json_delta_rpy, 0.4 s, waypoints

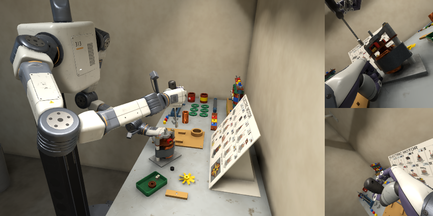R 494 64 331, -30 94 -18, 95 31 3, 26, tips 13 23 124, 24 63 126, 6 64 126, -10 43 56, -22 41 51. L 465 90 18, 63 -11 -77, -76 13 -64, 0, tips 21 -44 80, 17 -48 125, 6 -44 74, -10 -41 66, -22 -39 60. Base. Camera 668 -846 644, -22 89 -39, 97 24 -1

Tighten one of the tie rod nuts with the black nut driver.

{"right": {"position": {"x": 4.5, "y": 0.0, "z": -3.0}, "rotation": {"roll": 0.1, "pitch": 0.4, "yaw": 25.4}, "grip": 0.11, "thumb": {"thumb_x": 3.4, "thumb_y": 26.1, "thumb_z": -7.7}, "index": {"index_x": -1.7, "index_y": -10.7, "index_z": -3.4}, "middle": {"middle_x": -0.6, "middle_y": -15.6, "middle_z": -6.7}, "ring": {"ring_x": -0.1, "ring_y": 0.3, "ring_z": -0.3}, "little": {"little_x": 0.4, "little_y": 0.0, "little_z": 0.0}}, "left": {"position": {"x": -2.3, "y": 3.1, "z": -17.8}, "rotation": {"roll": 0.7, "pitch": 1.8, "yaw": 0.1}, "thumb": {"thumb_x": 0.0, "thumb_y": -0.1, "thumb_z": -0.1}, "index": {"index_x": 4.3, "index_y": 16.9, "index_z": -7.5}, "middle": {"middle_x": 0.0, "middle_y": 0.0, "middle_z": -0.1}, "ring": {"ring_x": 0.0, "ring_y": 0.0, "ring_z": -0.1}, "little": {"little_x": -0.1, "little_y": 0.3, "little_z": -0.5}}}
